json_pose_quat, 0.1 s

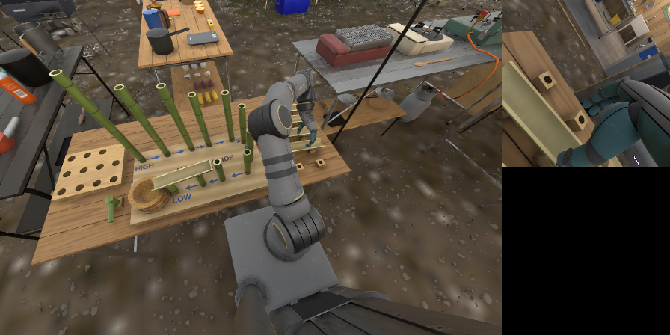R 387 -209 119, -2 14 -99, -99 -12 1, 63, tips 12 2 104, 18 77 106, 3 77 106. Base. Head -17 59. Camera 5 138 653, 50 -15 -86, -29 -96 0
{"arm": {"position": [0.387, -0.209, 0.119], "rotation": [0.045, -0.746, 0.663, 0.055], "gripper": 0.063, "thumb": [0.012, 0.002, 0.104], "index": [0.018, 0.077, 0.106], "middle": [0.003, 0.077, 0.106]}, "base": [0.000, 0.000, 0.000], "head": [-0.299, 1.026]}

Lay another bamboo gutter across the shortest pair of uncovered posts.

{"arm": {"position": [0.390, -0.216, 0.101], "rotation": [0.049, -0.709, 0.702, 0.048], "index": [0.018, 0.077, 0.105]}, "head": [-0.296, 1.027]}
